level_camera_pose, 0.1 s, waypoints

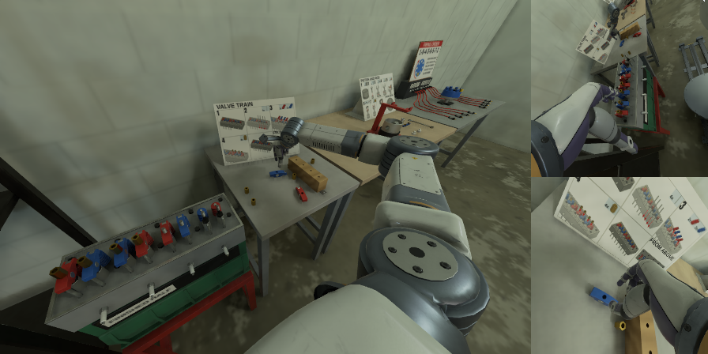R 57 465 659, 0 100 0, -23 1 97, 20, tips 15 23 124, 15 72 125, 6 44 74, -10 40 66, -22 39 59. L -449 227 9, 0 100 1, -50 0 -87, 96, tips 15 12 123, 21 -106 124, 4 -106 125, -13 -107 122, -28 -104 102. Base. Head -40 40. Camera 547, 0 65 76, 100 0 0
R514616415500600500477501597020t500500500i500500500m500500500r500500500l500500500 L388557252500600501450500413096t500500500i500500500m500500500r500500500l500500500 B500500500 E500500

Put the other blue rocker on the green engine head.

R514623415500600500477500597020i501500500m501500499 E501500
